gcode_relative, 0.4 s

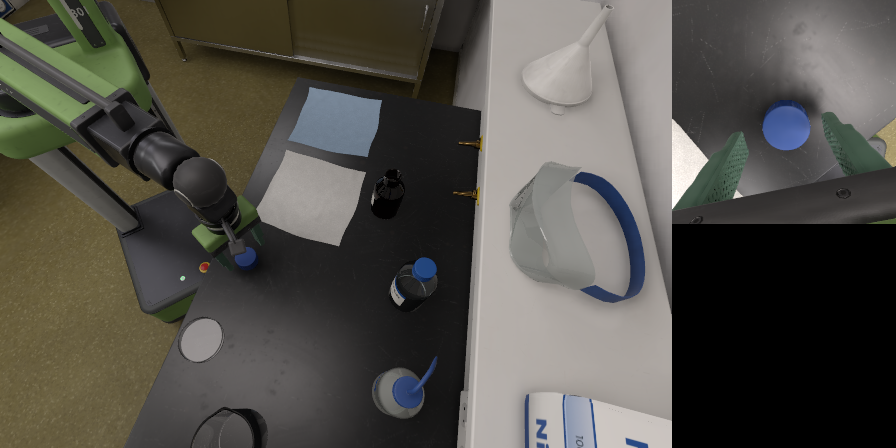R 571 250 47, 1 0 -100, 25 -97 0, 73. Camera 907 277 696, -40 25 -88, 51 86 1

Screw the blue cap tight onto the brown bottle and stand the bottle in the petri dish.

G91 G1 X-0.1 Y0.0 Z-27.2
